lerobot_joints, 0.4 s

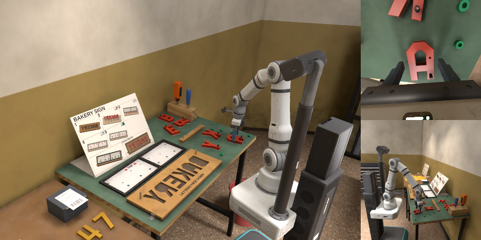R joints 20 10 129 0 41 -47, 412 -128 855, -1 0 -100, 46 -89 0, 74. Torso joints 373. Base. Camera -559 1229 1762, 65 -61 -45, -66 -75 6
{"j1.pos": 19.9, "j2.pos": 9.6, "j3.pos": 129.3, "j4.pos": -0.3, "j5.pos": 41.5, "j6.pos": -47.1, "grip.pos": 67, "t1.pos": 373.2, "forward.pos": 0.0, "left.pos": 0.0, "turn_left.pos": 0.0}

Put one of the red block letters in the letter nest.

{"j1.pos": 20.0, "j2.pos": 10.8, "j3.pos": 129.9, "j4.pos": -0.3, "j5.pos": 39.4, "j6.pos": -47.2, "grip.pos": 67, "t1.pos": 373.3, "forward.pos": 0.0, "left.pos": 0.0, "turn_left.pos": 0.0}
